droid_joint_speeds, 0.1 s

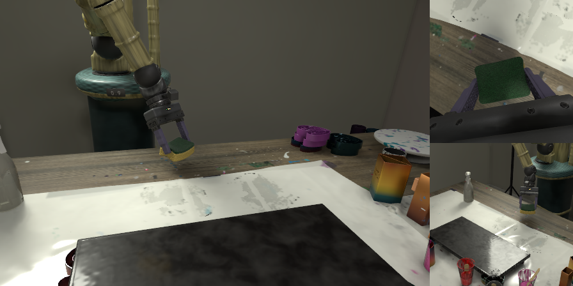R joints 1 53 37 138 24 -35 125, 417 244 70, 34 38 -86, 75 -66 0, 79. Torso joints 677. Camera 1210 245 402, -92 13 -38, 12 99 4

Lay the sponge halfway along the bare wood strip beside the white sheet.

[0.36, 0.25, -0.10, 0.32, -0.42, -0.29, -0.10, 0.29, 0.000]
